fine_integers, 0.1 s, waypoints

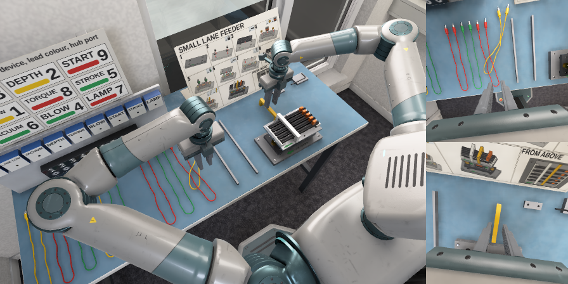R 609 -226 929, -1 0 -100, -1 -100 0, 30. L 450 180 1038, 0 0 -100, 0 -100 0, 22. Base. Camera 96 315 1775, 47 -23 -85, -50 -87 -4
60894,-22604,92944,31408,-110,-114,3002,44976,18023,103777,31415,30,16,2198,0,0,0

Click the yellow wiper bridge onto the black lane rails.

60901,-22635,92900,31388,-203,53,3002,44912,17975,103833,31447,-68,-25,2198,77,69,-1
